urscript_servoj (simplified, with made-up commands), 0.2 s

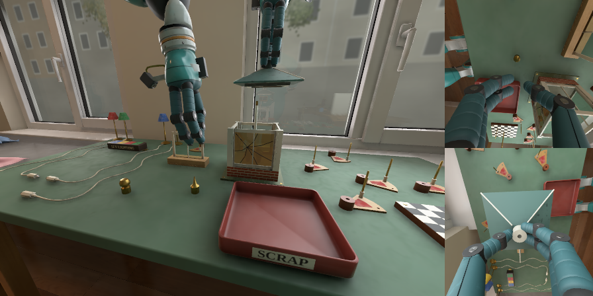R joints 129 36 -67 55 96 -107 -123, 605 -46 280, 1 0 -100, -99 12 -1, 13, tips 0 -17 145, 12 11 146, -12 15 147. L joints 133 62 -105 107 -67 62 60, 490 99 127, -2 -17 -99, 100 -6 -1, 15, tips 0 16 145, 12 -16 146, -12 -16 146. Torso joints 382. Base. Head 7 17. Camera 188 12 196, 95 11 -30, 12 -99 0
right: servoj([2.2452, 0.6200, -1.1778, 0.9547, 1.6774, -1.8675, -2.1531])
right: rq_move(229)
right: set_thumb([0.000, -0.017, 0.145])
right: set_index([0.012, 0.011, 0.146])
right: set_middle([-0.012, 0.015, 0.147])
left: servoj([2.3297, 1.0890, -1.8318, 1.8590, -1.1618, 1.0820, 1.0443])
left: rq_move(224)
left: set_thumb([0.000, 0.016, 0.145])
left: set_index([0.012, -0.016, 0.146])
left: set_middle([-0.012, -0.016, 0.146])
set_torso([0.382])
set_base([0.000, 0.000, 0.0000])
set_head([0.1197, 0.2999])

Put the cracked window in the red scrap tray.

right: servoj([2.2419, 0.8104, -1.2442, 1.1190, 1.7636, -1.8488, -2.1707])
right: rq_move(254)
right: set_thumb([0.000, 0.002, 0.136])
right: set_index([0.012, 0.000, 0.141])
right: set_middle([-0.012, -0.003, 0.139])
left: servoj([2.2632, 1.1531, -1.7027, 1.8409, -1.1175, 1.1098, 0.5300])
left: rq_move(255)
left: set_thumb([0.000, 0.003, 0.139])
left: set_index([0.012, -0.005, 0.142])
left: set_middle([-0.012, -0.005, 0.142])
set_base([0.000, 0.000, -0.0003])
set_head([0.1223, 0.3006])
